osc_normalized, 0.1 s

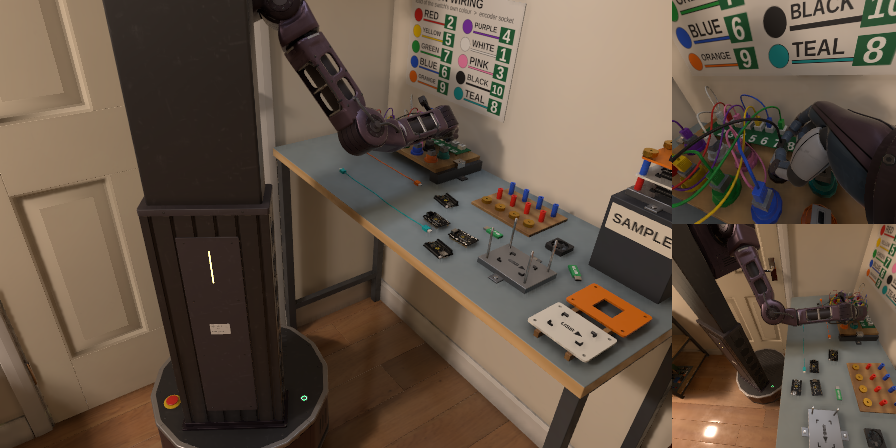R 309 -569 893, 67 32 -67, 49 -87 7, 3, tips 15 27 91, 15 49 92, 5 38 53, -8 37 46, -18 35 43. Base. Camera -1058 -228 1446, 85 -4 -53, -4 -100 1

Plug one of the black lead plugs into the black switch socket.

[0.001, 0.001, -0.007, 0.006, -0.022, -0.014, 1.00, 0.000, 0.000, 0.000, 0.000, 0.000, 0.000, 0.000, 0.000, 0.000, 0.000, 0.000, 0.000, 0.000, 0.000, 0.000, 0.000, 0.000, 0.000]
